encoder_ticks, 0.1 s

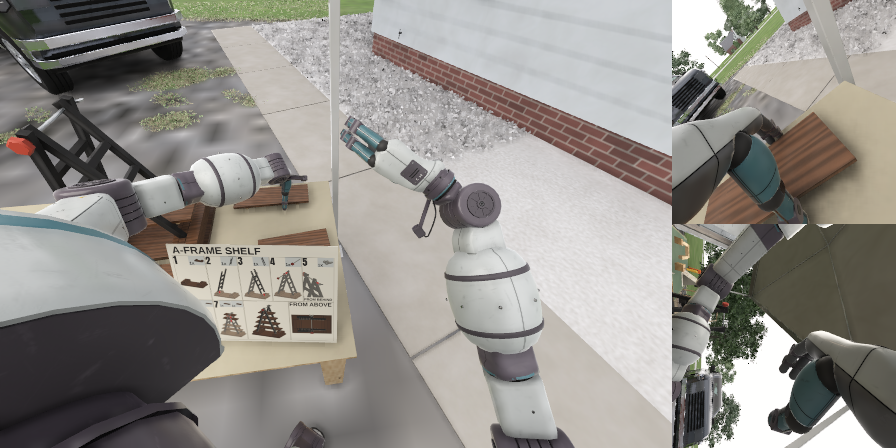R joints 47 8 -37 108 111 -39 -116, 589 256 1189, 48 88 -3, -65 38 66, 64, tips 21 16 153, 34 100 154, 9 100 154. L joints 47 62 -45 80 29 -58 64, 688 657 743, -8 9 -99, -77 -64 0, 119, tips 22 14 152, 30 -130 153, 6 -131 154. Torso joints 509. Base. Head 34 50. Camera 160 42 1475, 53 35 -77, 55 -83 0
2587,2142,1627,3282,3310,1601,732,64,21,16,153,34,100,154,9,100,154,2581,2753,1531,2954,2380,1393,2781,119,22,14,152,30,-130,153,6,-131,154,509,0,0,2048,2430,2618

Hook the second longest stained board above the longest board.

2587,2142,1627,3282,3310,1601,732,64,21,15,153,34,100,154,9,99,154,2581,2753,1531,2954,2380,1393,2781,119,21,12,153,30,-128,154,6,-130,154,509,0,0,2048,2429,2618
